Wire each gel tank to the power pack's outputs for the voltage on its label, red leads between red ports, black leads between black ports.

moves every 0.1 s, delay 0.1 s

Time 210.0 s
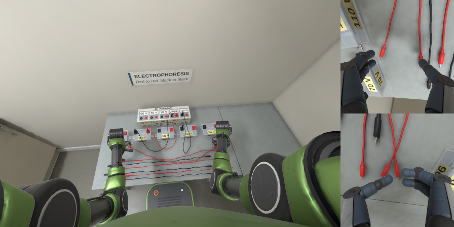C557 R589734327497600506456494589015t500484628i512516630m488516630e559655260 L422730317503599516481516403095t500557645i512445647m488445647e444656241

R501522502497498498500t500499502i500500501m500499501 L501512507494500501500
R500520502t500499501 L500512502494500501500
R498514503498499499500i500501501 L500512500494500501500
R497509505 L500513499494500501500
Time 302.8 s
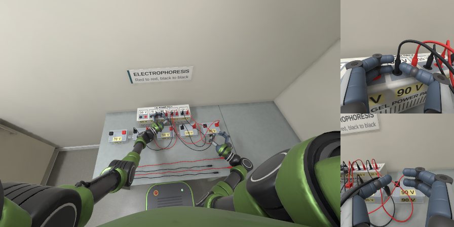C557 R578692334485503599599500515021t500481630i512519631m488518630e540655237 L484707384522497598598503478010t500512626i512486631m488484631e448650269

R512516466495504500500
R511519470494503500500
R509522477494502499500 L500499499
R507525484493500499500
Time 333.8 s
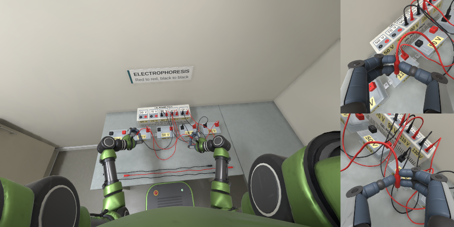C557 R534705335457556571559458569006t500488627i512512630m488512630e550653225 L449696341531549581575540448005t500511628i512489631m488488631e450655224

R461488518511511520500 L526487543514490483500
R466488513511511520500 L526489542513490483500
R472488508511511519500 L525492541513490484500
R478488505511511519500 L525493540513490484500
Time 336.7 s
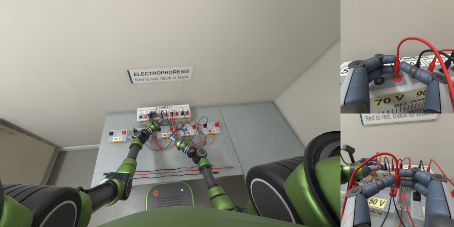C557 R511696347470501595595492530006t500488627i512512630m488512630e559653224 L474704383512503599599506488006t500512628i512489630m488489631e446654257

L500502498496500501500
L500501498496499501500
Ri500497499m500496498 L500501498497499500500
L500501498498500500500
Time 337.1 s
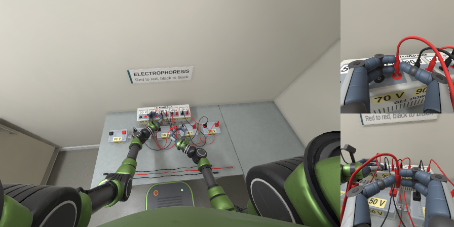C557 R511696347470501595595492530006t500489627i512512631m488513631e559653224 L474705383511508599599507488006t500512628i512489630m488489630e446654256

hold
hold
hold
L500502498t500495498i500504498m500505498
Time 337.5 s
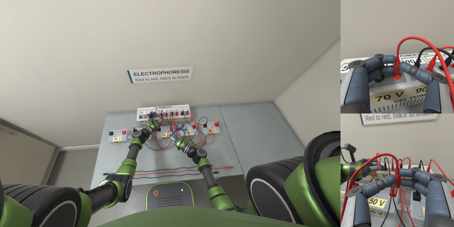C557 R511696347470501595595492530006t500489627i512512631m488512631e559653224 L474705383511509599599507488006t500512628i512489630m488489630e446654256

L500504498t500490494i500508495m500508495
L500506499t500485490i500512493m500512493
L500508499i500513493m500513493
L500509499
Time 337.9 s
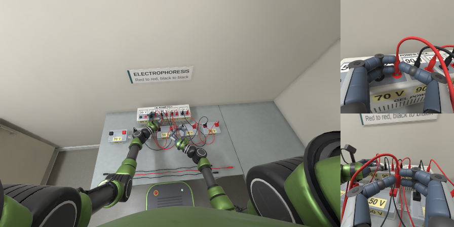C557 R511696347470501595595492530006t500489627i512512631m488512631e559653224 L474706383511509599599507488003t500510627i512490630m488490630e446654256

L500511498
L500513498
L499514498499500500500
L499511499
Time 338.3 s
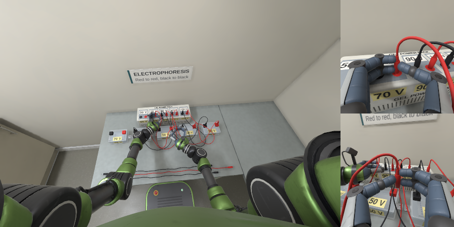C557 R511696347470500595595492530006t500489627i512512631m488512631e559653225 L474707384511509599599507488002t500509626i512490630m488490630e446654259

hold
hold
hold
L499506499
Rt500502499i500496498m500495497 L499502499t500488493
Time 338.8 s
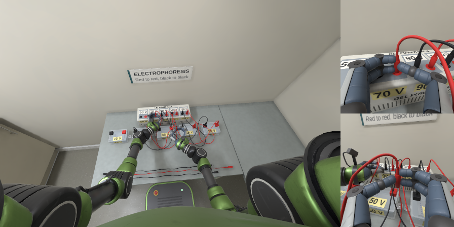C557 R511696348470500595595492530006t500489627i512512631m488512631e559653225 L473708384511509599599507488002t500509626i512490630m488490630e446654260

L499501499t500493496i500508495m500508495
Lt500501501i500500498m500500498
Lt500508503i500494500m500494500
Lt500509504i500494501
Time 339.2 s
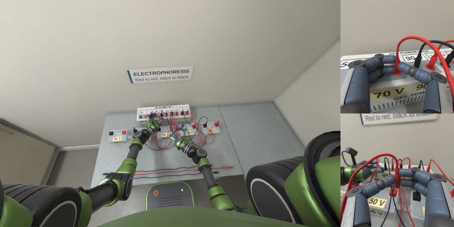C557 R511696347470500595595492530005t500489627i512511631m488512631e559653224 L474707383511510599599507488003t500510626i512489630m488489630e446654257

Lt500509504i500494501m500494501
Lt500504502i500497501m500497501
Lt500501500i500499500
Lt500499500
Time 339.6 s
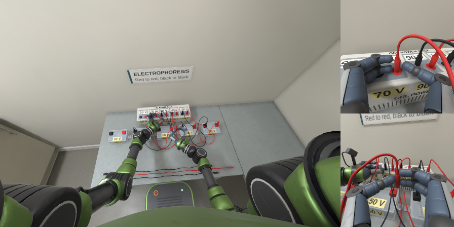C557 R511696347470501595595492530005t500489627i512511631m488512631e559653224 L473708383511511599599507488018t500519630i512483631m488483631e446654257

hold
Lt500499500
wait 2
L500498495
L499496491
L499493485
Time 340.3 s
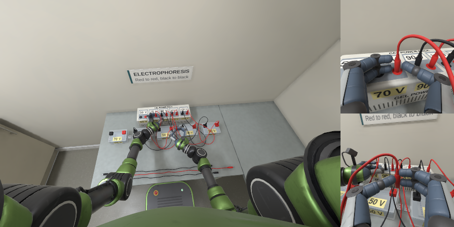C557 R511696347470501595595492530005t500489627i512511631m488512631e559653224 L473708383511510599599507488017t500518630i512483631m488483631e446654257

L498490483
L498492486
L499495492
hold
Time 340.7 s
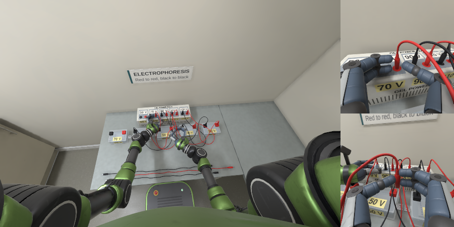C557 R511696347470501595595492530005t500489627i512511631m488512631e559653224 L473706378511510599599507488017t500518630i512483631m488483631e446655250

hold
hold
hold
Re501503498 L500499498e500503498
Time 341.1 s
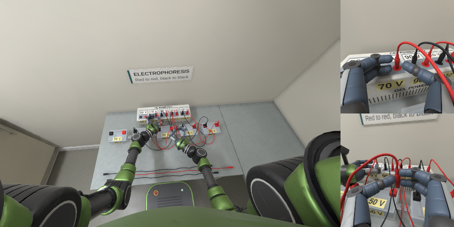C557 R511696347470501595595492530005t500489627i512511631m488512631e559653224 L473705378511510599599507488017t500518630i512483631m488483631e446655250

Re501506497 Le500507496
R500498499e501510495 Le500512493
Re502513494 L500498499e500516491
Re502516492 Le499520490
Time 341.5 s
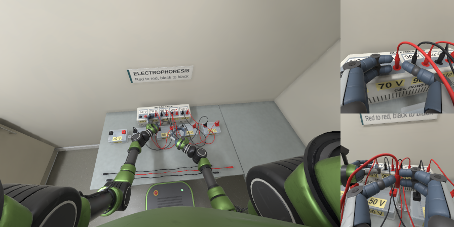C557 R511694347470501596595492530005t500489627i512511631m488512631e560653223 L473703378511510599599507488017t500518630i512483631m488483631e446656249

Re502519492 Le499523489
Rt500502500i500496497m500496498e502521491 Le499525489
Re502523491 Le499526489
Re502524492 Le500527490
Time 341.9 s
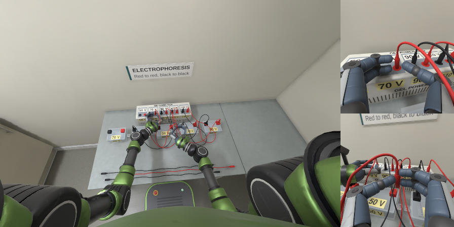C557 R511687347470501595595492530006t500489627i512511631m488512631e560652220 L473697378511510599599507488017t500518630i512483631m488483631e445656245

R500499499501500500500e502524492 Le500527491
Re502524493 Le500527492
Rt500504498i500498499e502523494 Le500526493
Re502522495 Le500524494
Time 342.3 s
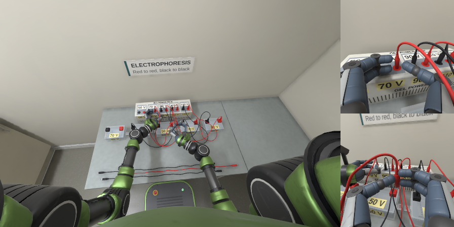C557 R511678347470500596595492530006t500488628i512510630m488511630e561651218 L473688378511510599599507488017t500518630i512483631m488483631e445656242

R499500499e501520496 L500500499e500522495
Re501517496 Le500518496
Re501514497 Le500515497
hold
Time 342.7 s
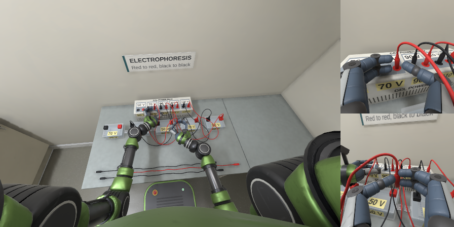C557 R511670347470500595595492530005t500488628i512511630m488511630e561651216 L473680378511510599599506488017t500518630i512483631m488483631e445656240

hold
hold
hold
L500491497t500502500i500498500m500498500
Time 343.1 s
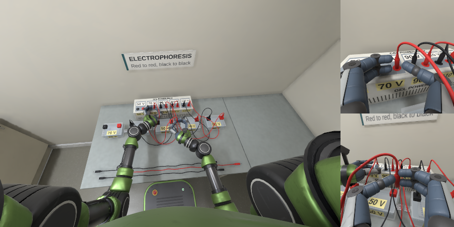C557 R511668347470500595595492530005t500488628i512511630m488511630e561651216 L473678378511510599599507488017t500518630i512483631m488483631e445656240

L500481496
L500472494
R499500499 L499467493
R493499500 L491463487
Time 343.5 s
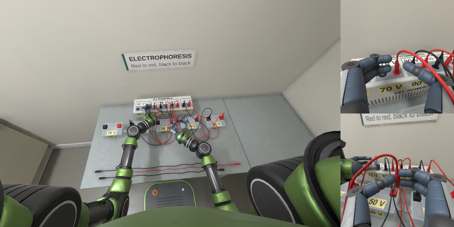C557 R511668347470500595595492530005t500488628i512511630m488511630e561651216 L473672377511510599599507488021t500519630i512481631m488481631e445656238

R483498501500499500500 L480461481499500500500
R465496503501497501500 L463469474498499499500
R450495504502495501500 L450481468497498499500
R440494505502495502500 L441491465497498499500
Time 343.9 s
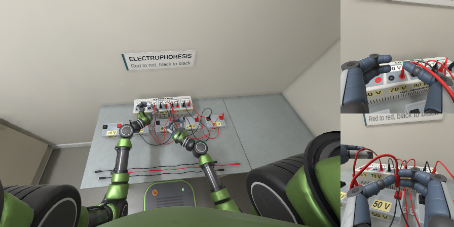C557 R504668348469499595595492531005t500488628i512511630m488511630e563651218 L465660370511512599599506488021t500520630i512481631m488481631e445656232

R436493505502495502500 L438495464497498499500t500500499
R435493505502495502500 L438496465496498498500
R435493505502495501500 L438497464496498498500
R435494505502495501500 L438497464496497498500
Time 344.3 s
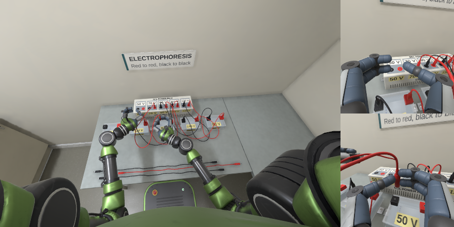C557 R483666350464496593593493536005t500488628i512511630m488511630e565654230 L444659359509516598599504490021t500519629i512481631m488481631e449655224

R434495504502495501500 L439498463496497499500
R432496504501495501500 L440498464496497499500
R430497503501495500500 L441499464496497499500t500500501
R429499502500495500500 L443500465496497499500
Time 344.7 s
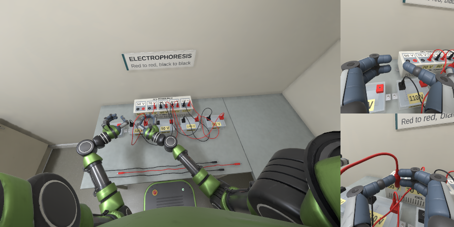C557 R460664352459494591591493541005t500488628i512511630m488511630e558656244 L424658346507521598600502493021t500520629i512481631m488481631e454655224

R429500501499495500500 L446502466496497500500
R430500501499496500500 L448503467496497500500
R430501500498496499500 L449504467497497500500
R431508499497496497500 L449504466497497499500
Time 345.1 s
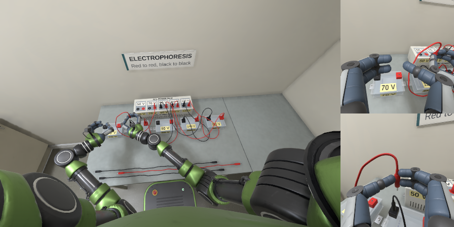C557 R436664353455494589589494545005t500488628i512511630m488511630e545655256 L405659335504525597600501496021t500520630i512481631m488481631e455656229

R435517498496495496500 L451504467497497499500
R448530498497495496500 L461506474497497499500
R464540497497496497500 L473508482
R483541498 L487509490498499500500
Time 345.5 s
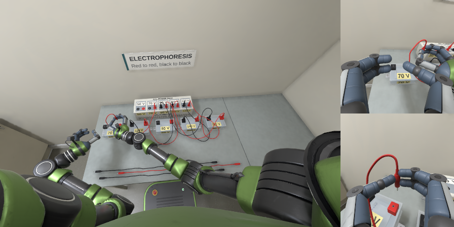C557 R415671353450499587586492550005t500488628i512511630m488511630e529651265 L390661325501528596600499499021t500520630i512481631m488481631e450656235

R496535500499500500500 L496507495
R502521500 L500504498
R503510500
hold
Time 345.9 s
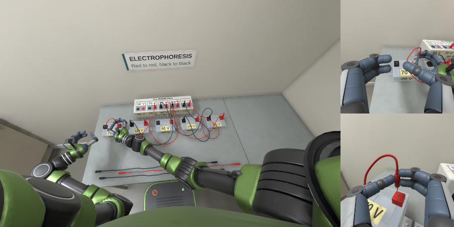C557 R412682353450500586586492550005t500488628i512511630m488511630e522647269 L388664323501530596600499499021t500520630i512481631m488481631e448656235

hold
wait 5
R502499499 L502499499
R503498499
hold
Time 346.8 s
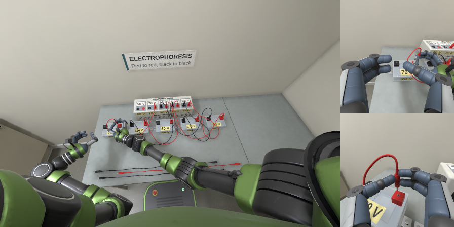C557 R412682353450500586586492550005t500488628i512511630m488511630e522647269 L388664323501530595600500499021t500520630i512481631m488481631e448656236

L502498499
R501499499
hold
hold
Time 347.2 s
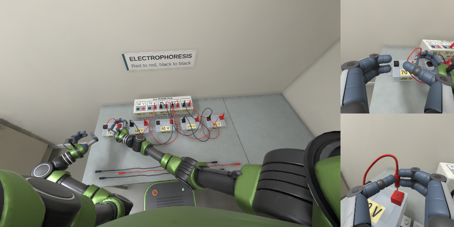C557 R412682353450500586586492550005t500488628i512511630m488511630e522648269 L388663323501530595600500499021t500520630i512481631m488481631e449656235

R501503500
R501506500499500499500
R502509500
R502509500
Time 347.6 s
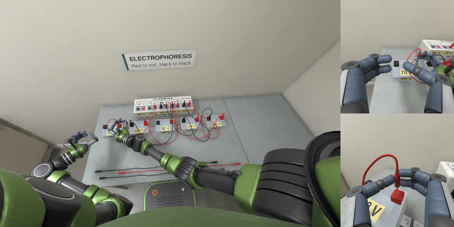C557 R412683353450501586586492550005t500488628i512511630m488511630e522647269 L388663323501530595600500499021t500520630i512481631m488481631e449656235

R502509500
R501506500
R501504499
hold
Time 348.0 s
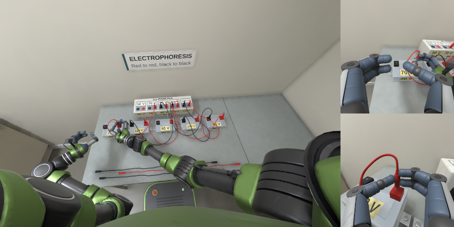C557 R412686353450501586586491550005t500488628i512511630m488511630e521647270 L388663323501530595600500499021t500520630i512481631m488481631e449656235

hold
hold
R501502499t500505497i500496498m500496498
R501504499t500510494i500492496m500492496
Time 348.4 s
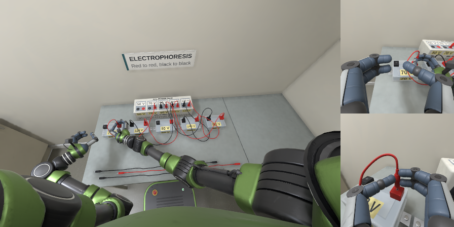C557 R412687353450501586586491550005t500488628i512511630m488511630e520646270 L388663323501530595600500499021t500520630i512481631m488481631e449656236

R501506499t500515490i500488493m500488493
R502508499
R502510499i500487493m500487493
R503512499t500512493i500486492
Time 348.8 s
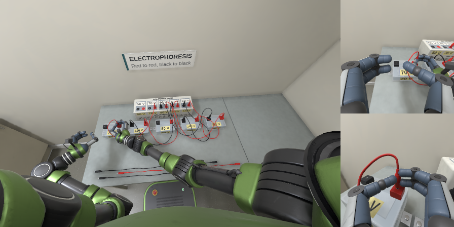C557 R412688353449501586586491550003t500491626i512511630m488511630e519646271 L388663323501530596600500499021t500520630i512481631m488481631e449656236

R503514499e494499503
R502514499t500512493i500487493
R502513499t500510494i500489494m500489494
R503513499499501499500 L500500501
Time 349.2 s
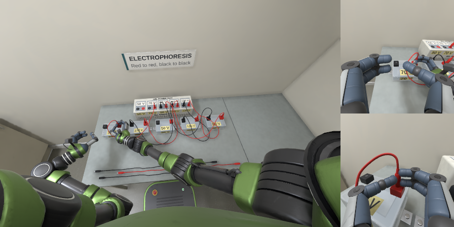C557 R411689354449500586586492550002t500492626i512511631m488511630e517645273 L388663323501530596600500499021t500520630i512481631m488481631e448656236

hold
Rt500511493i500488493m500488493
hold
Ri500487492m500487492
R503509500
R502504500
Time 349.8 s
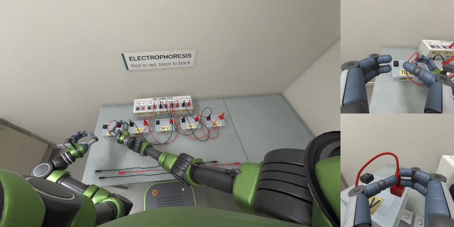C557 R411689354450500587586491550002t500492626i512511631m488511630e516645273 L387663324501529596600500499021t500520630i512481631m488481631e448656237

R502501500t500506497i500493497m500493497
Rt500501500i500499500m500499500
Rt500499500i500501500m500501500
Rt500497500i500503500m500503500
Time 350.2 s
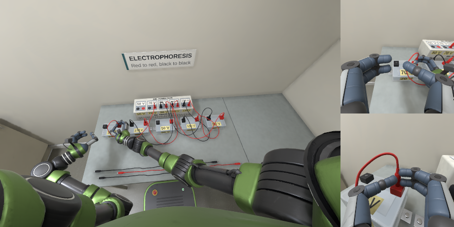C557 R412689353450501587586491550003t500492626i512512631m488512631e518645272 L388663323501530596600500499021t500520630i512481631m488481631e448656236

Rt500496500i500504500m500503500
Rm500503500
Rt500497500
Rm500502500
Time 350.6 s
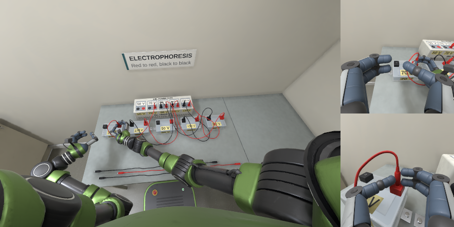C557 R412690353450502587586491550010t500488626i512516631m488514631e519645271 L388663323501530595600500499021t500520630i512481631m488481631e448656236

hold
Rt500501500m500502499
Rt500501500m500500499
Rt500499502
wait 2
R503497496t500490501i500508499m500508500
